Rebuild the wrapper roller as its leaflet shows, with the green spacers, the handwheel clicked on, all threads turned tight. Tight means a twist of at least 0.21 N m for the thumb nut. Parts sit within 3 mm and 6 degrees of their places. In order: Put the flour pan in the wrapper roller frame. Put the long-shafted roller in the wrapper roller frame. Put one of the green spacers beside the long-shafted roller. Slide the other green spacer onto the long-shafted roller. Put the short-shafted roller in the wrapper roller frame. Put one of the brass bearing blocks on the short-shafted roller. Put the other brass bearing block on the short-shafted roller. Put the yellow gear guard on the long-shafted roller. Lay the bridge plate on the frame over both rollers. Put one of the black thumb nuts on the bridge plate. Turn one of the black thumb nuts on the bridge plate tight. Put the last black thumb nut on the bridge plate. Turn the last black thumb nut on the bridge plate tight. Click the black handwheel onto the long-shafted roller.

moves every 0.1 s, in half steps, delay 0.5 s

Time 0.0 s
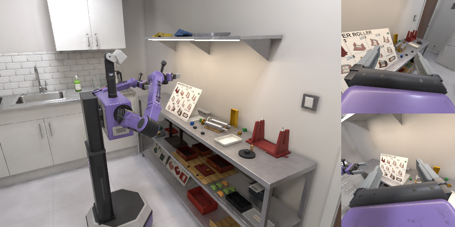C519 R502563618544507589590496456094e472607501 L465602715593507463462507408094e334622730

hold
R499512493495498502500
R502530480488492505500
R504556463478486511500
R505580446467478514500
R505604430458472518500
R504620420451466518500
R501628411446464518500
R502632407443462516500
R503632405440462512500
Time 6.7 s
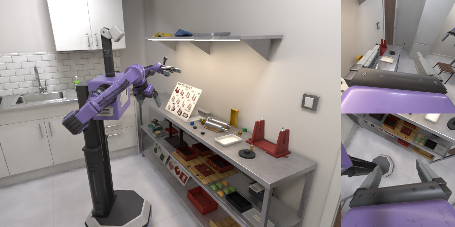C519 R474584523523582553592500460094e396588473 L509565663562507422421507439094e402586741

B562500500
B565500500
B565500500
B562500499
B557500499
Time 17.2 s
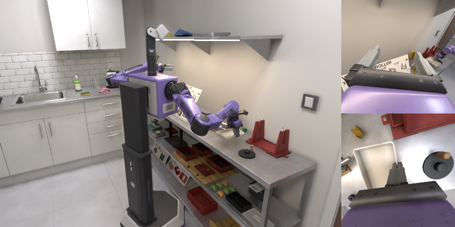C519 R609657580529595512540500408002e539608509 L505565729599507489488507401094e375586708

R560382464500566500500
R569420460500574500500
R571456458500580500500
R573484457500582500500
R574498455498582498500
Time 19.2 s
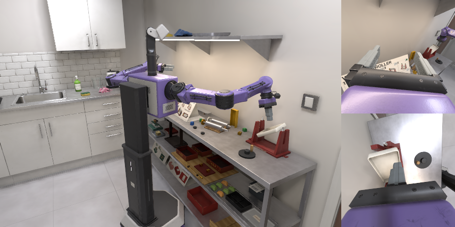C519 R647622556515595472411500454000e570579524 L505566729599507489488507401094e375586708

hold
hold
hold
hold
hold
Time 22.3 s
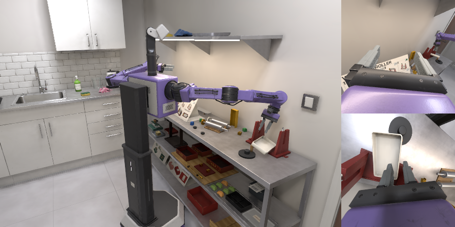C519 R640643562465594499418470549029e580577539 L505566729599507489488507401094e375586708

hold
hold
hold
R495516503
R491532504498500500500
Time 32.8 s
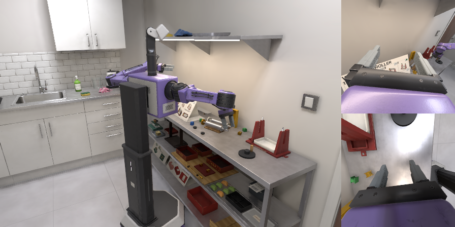C519 R596649594521593471418500442061e572581527 L505565729599507489488507401094e375586708

R477528644513490508500
R482524615511492508500
R489516579
R493510546
hold
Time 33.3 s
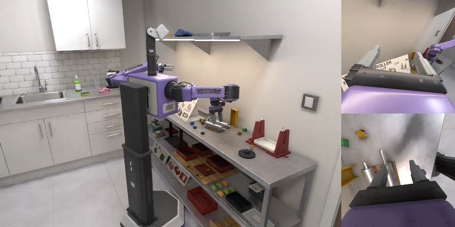C519 R584653625515597481422500437061e585578552 L505566729599507489488507401094e375586708

hold
hold
hold
R500520500
R502540498502498500500
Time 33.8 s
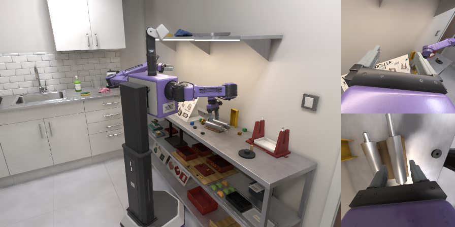C519 R582656644512598486425500434061e587580571 L505566729599507489488506401094e375586708

R503556496
R505560497
R503556496
R503548496
R503532496
hold
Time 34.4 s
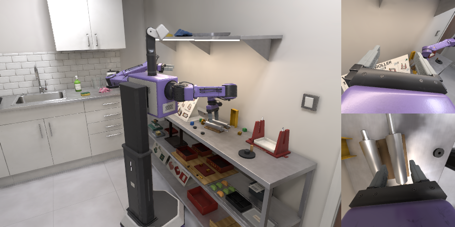C519 R581659644512598487425500434061e587581572 L505565729599507489488507401094e375586708

hold
R500502500
hold
R500500500500500500460
R500500500500500500460
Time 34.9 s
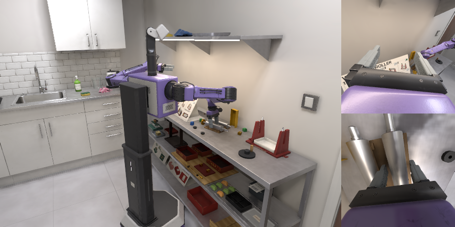C519 R582669644511599487426500433061e587586573 L505566729599507489488507401094e375586708

R500500500500500500460
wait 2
R500500500500500500460
R500500500500500500490
R500500500500500500490
R500488500500500500490
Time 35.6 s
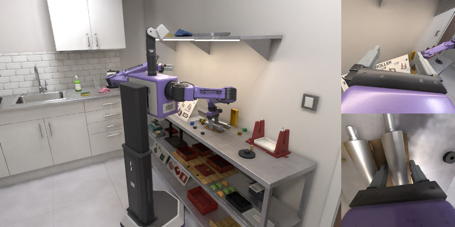C519 R582670644512599488426500433061e587586573 L505566729599507489488507401094e375586708

R500470500
R500450500
R500436502e501480486
R498438502e502480490
R498456502
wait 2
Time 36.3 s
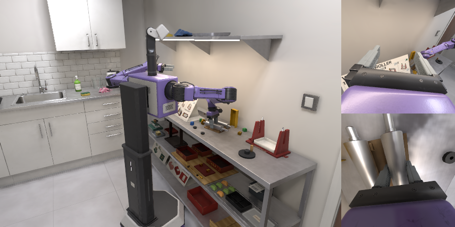C519 R582669643511599487426500433044e587586573 L505566729599507489488506401094e375586708

hold
hold
hold
hold
R508478489
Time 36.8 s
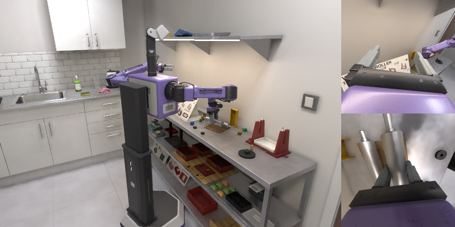C519 R582660644512599488426500433044e587582571 L505566729599507489488507401094e375586708

R521458477500502500500
R538428460500504500500
R549404446500506500500
R559386434500506500500
R567376427500506500500
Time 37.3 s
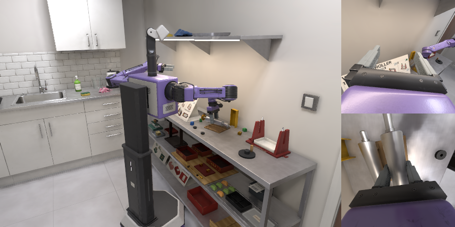C519 R582660644512599488426500433044e587582571 L505565729599507489488507401094e375587708

R572374422500508500500
R576378419498508500500
R584392410498508500500
R594410402500508500500
R602436391500510500500
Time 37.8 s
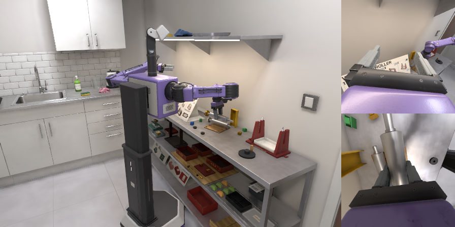C519 R590647636511599488424500435044e586577561 L505566729599507488488507401094e375587708

R609458384500510500500
R612476381500510500500
R614488379498510500500
R614494379498510500500
R614494379498510500500
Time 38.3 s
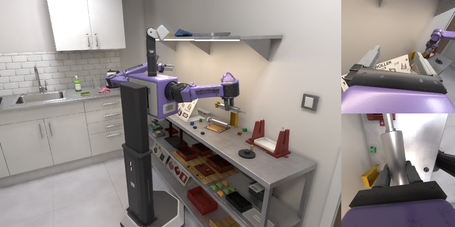C519 R605625620511599487421500439044e581571545 L505566729599507488488506401094e375587708

R612496379500510500500
R612498381500510498500
R607506384498510498500
R597514394498510498500
R577524417498510498500
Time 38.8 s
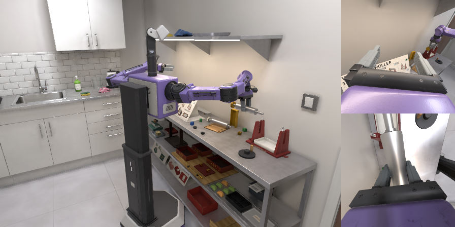C519 R627621597509599487417500444044e576573534 L505565729599507489488507401094e375587708

R554528443498508498500
R529522467
hold
R503500494
hold
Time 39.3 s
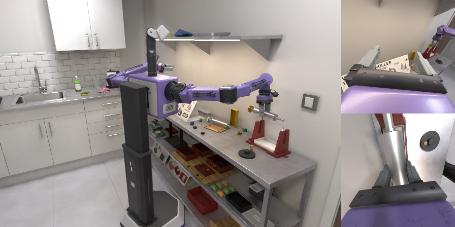C519 R649622574507599486414500449044e576574533 L505565729599507489488507401094e375587708

hold
hold
hold
hold
R495490503
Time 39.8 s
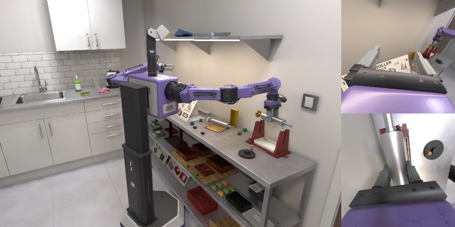C519 R656627566508599486412500452044e577575535 L505566729599507489488507401094e375587708

hold
hold
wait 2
R496510499500502500500
R494526499
R494536499
